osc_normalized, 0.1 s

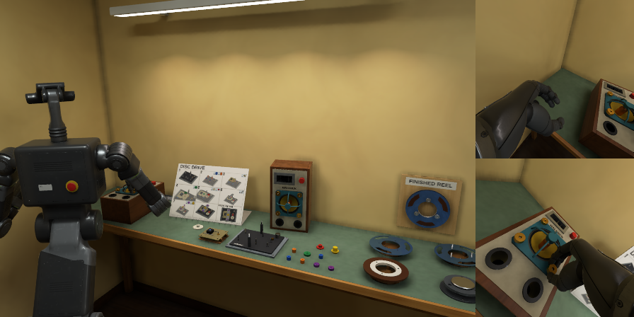R 417 -171 155, 1 0 -100, 97 -26 1, 15, tips 15 33 124, 24 62 125, 7 63 125, -10 43 55, -22 42 51. L 403 131 221, 25 -66 -71, -94 -35 0, 29, tips 15 -25 124, 24 -68 125, 6 -69 126, -10 -40 66, -21 -39 60. Base. Camera -1505 -610 836, 96 -7 -26, -8 -100 -2

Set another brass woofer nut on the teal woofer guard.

[0.004, -0.001, 0.004, 0.000, 0.000, 0.000, 1.00, -0.009, -0.015, 0.006, 0.002, 0.012, 0.005, -0.003, 0.012, 0.002, 0.000, 0.000, 0.000, 0.000, 0.000, 0.000, 0.000, 0.000, 0.000, 0.000, 0.000, 0.000, 0.39, 0.000, 0.000, 0.000, 0.000, 0.000, 0.000, 0.000, 0.000, 0.000, 0.000, 0.000, 0.000, 0.000, 0.000, 0.000, 0.000, 0.000, 0.000]
